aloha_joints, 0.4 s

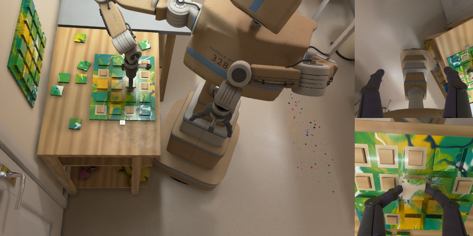R joints 86 86 -117 140 -69 -24 114, 164 -411 44, 0 0 -100, 91 42 0, 45, tips 0 -31 146, 0 30 146. L joints 131 -12 -108 81 -70 43 -86, 346 -3 295, 0 0 -100, 0 -100 0, 126, tips 0 75 146, 0 -74 147. Torso joints 526. Base. Camera 892 -63 1328, -45 -6 -89, -38 92 14
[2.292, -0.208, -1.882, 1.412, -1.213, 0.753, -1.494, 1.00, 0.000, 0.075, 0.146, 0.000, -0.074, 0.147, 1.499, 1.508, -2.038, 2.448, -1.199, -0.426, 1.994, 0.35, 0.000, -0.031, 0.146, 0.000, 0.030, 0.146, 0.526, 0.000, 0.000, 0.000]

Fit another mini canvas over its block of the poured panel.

[2.292, -0.208, -1.882, 1.411, -1.213, 0.753, -1.494, 1.00, 0.000, 0.075, 0.146, 0.000, -0.074, 0.147, 1.449, 1.480, -2.065, 2.404, -1.123, -0.467, 1.954, 0.24, 0.000, -0.019, 0.143, 0.000, 0.014, 0.142, 0.526, 0.000, 0.000, 0.000]
